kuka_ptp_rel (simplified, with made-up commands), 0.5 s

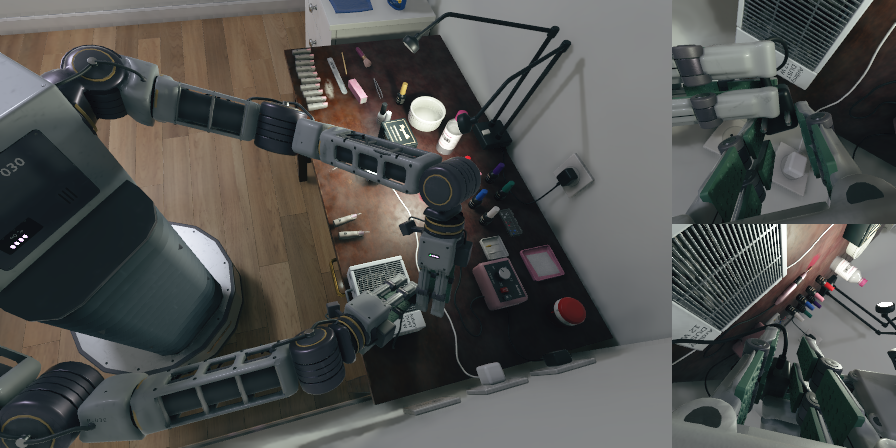R joints 69 -5 -57 50 -93 42 -150, 748 262 905, 31 86 -40, -22 47 85, 23. L joints 69 31 -35 60 71 -86 15, 801 276 926, 37 -45 -81, 9 89 -45, 33. Torso joints 179. Camera 694 18 1549, -19 41 -89, 85 52 7

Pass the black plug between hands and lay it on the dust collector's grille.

R: PTP_REL {A1 0.13, A2 -0.24, A3 0.02, A4 -0.44, A5 0.08, A6 0.06, A7 -0.12}
R: GRIP(38.9)
L: GRIP(23.3)
